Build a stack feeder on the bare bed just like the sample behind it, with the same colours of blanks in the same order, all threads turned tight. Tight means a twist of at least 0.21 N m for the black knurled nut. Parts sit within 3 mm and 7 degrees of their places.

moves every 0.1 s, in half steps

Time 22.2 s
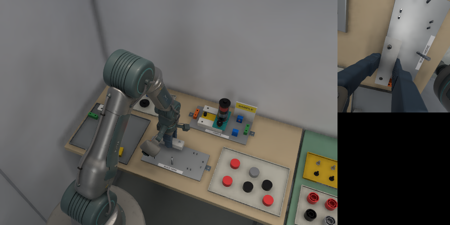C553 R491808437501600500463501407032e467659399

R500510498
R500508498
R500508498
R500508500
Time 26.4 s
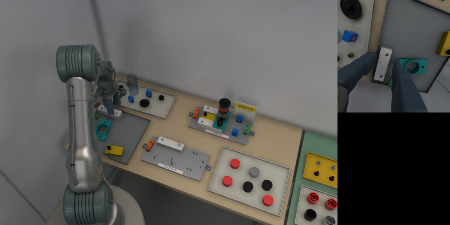C553 R423804480500600496462497407043e429668418

R449518529
R473524515
R491520504
hold
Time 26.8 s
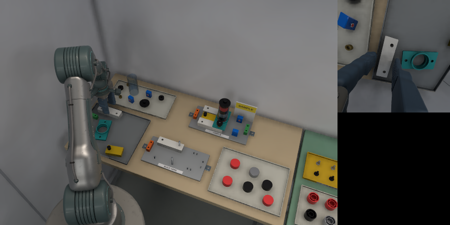C553 R418808484499600496462496407043e425673422

hold
hold
hold
hold
hold
R501496498
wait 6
R501514498
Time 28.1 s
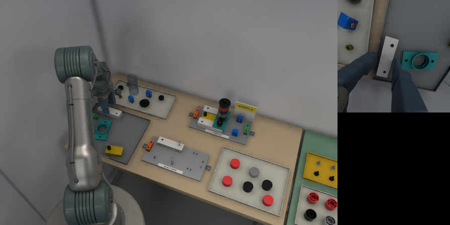C553 R418808484499600497462496407043e425673422

R501528498
R502532500
R502520501
R502510500
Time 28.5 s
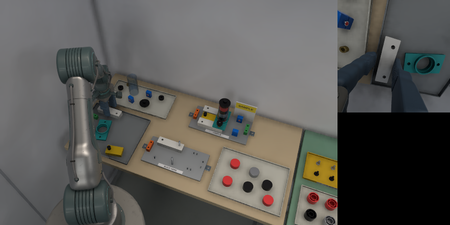C553 R418814484499600496462496407043e425677424

R501502498500500500460
R500498498500500500460
R500496498500500500460
R500496498500500500468
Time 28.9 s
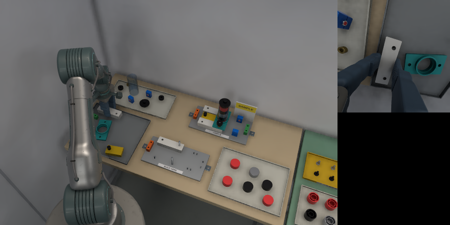C553 R418815484499600496462496407032e425677425

R501494498
R503476495
R506454492
R519440479
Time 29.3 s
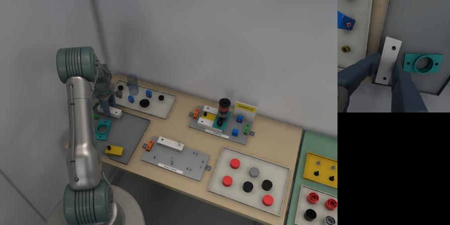C553 R418811484499600496462496407032e425675423

R538440462
R561448440
R578454423
R589464410
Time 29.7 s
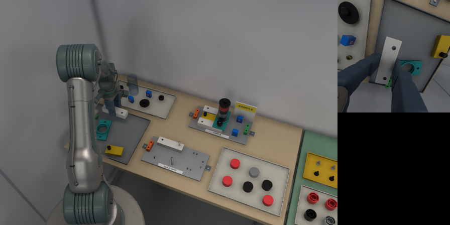C553 R429801473498600497462496407032e432664413

R592470407
R594476407
R594478407
R594480407
